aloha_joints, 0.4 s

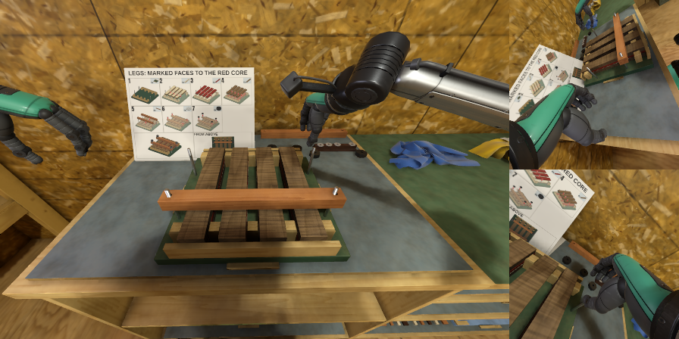R joints 110 51 -80 115 55 -78 63, 587 -137 543, 25 0 -97, 97 2 25, 42, tips 15 18 124, 21 75 125, 4 75 125, -12 75 121, -27 77 110. L joints 72 75 -26 90 111 -99 -44, 474 390 558, 0 0 -100, -44 90 0, 55, tips 15 -12 124, 21 -82 126, 4 -81 125, -13 -82 122, -28 -84 109. Torso joints 170. Base. Head 0 26. Camera 190 0 743, 78 0 -62, 0 -100 0
[1.257, 1.306, -0.461, 1.568, 1.939, -1.729, -0.776, 0.57, 0.015, -0.012, 0.124, 0.021, -0.082, 0.126, 0.004, -0.081, 0.125, -0.013, -0.082, 0.122, -0.028, -0.084, 0.109, 1.927, 0.897, -1.402, 2.001, 0.966, -1.361, 1.105, 0.43, 0.015, 0.018, 0.124, 0.021, 0.075, 0.125, 0.004, 0.075, 0.125, -0.012, 0.075, 0.121, -0.027, 0.077, 0.110, 0.170, 0.000, 0.000, 0.000, 0.000, 0.452]

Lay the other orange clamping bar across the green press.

[1.259, 1.307, -0.460, 1.568, 1.940, -1.731, -0.775, 0.57, 0.015, -0.012, 0.124, 0.021, -0.082, 0.126, 0.004, -0.082, 0.125, -0.013, -0.082, 0.122, -0.028, -0.084, 0.109, 1.899, 0.840, -1.447, 1.684, 0.949, -1.138, 0.928, 0.43, 0.015, 0.018, 0.124, 0.021, 0.075, 0.125, 0.004, 0.075, 0.125, -0.012, 0.076, 0.121, -0.027, 0.078, 0.109, 0.169, 0.000, 0.000, 0.000, 0.000, 0.452]
